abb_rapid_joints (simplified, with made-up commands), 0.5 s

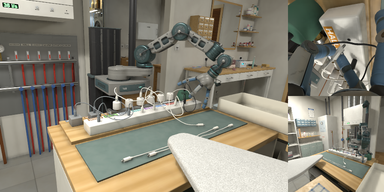R joints -62 31 51 76 8 89 82, 420 304 880, -50 -31 -81, 52 -85 0, 8, tips 0 -14 157, 98 0 156, 0 14 157, -97 0 156. Torso joints 586. Base. Camera 1179 -541 1180, -80 53 -28, 54 84 4
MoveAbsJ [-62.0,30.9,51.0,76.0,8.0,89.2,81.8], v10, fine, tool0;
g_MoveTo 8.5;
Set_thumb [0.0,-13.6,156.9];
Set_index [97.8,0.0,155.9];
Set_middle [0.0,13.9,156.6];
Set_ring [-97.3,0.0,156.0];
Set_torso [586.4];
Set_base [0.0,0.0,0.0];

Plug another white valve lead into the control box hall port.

MoveAbsJ [-62.2,31.2,51.0,76.1,7.8,88.6,81.9], v10, fine, tool0;
g_MoveTo 0.0;
Set_thumb [0.0,-8.7,154.7];
Set_index [97.7,0.0,156.0];
Set_middle [0.0,6.3,152.7];
Set_base [0.2,0.0,0.0];
